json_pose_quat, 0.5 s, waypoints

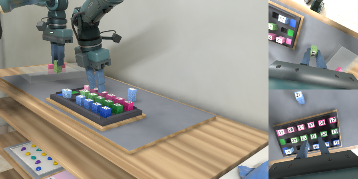R 425 22 95, 20 5 -98, 26 -97 0, 34. L 379 281 120, 1 0 -100, -41 91 0, 20. Base. Camera 83 -792 358, 48 83 -29, 87 -49 6
{"right": {"position": [0.425, 0.022, 0.095], "rotation": [0.012, -0.987, -0.128, -0.101], "gripper": 0.034}, "left": {"position": [0.379, 0.281, 0.120], "rotation": [0.003, -0.210, 0.978, -0.001], "gripper": 0.020}, "base": [0.000, 0.000, 0.000]}

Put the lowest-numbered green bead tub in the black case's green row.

{"right": {"position": [0.503, 0.051, 0.095], "rotation": [0.012, -0.987, -0.124, -0.101]}, "left": {"position": [0.395, 0.200, 0.123], "rotation": [-0.001, 0.283, 0.959, 0.000], "gripper": 0.010}}
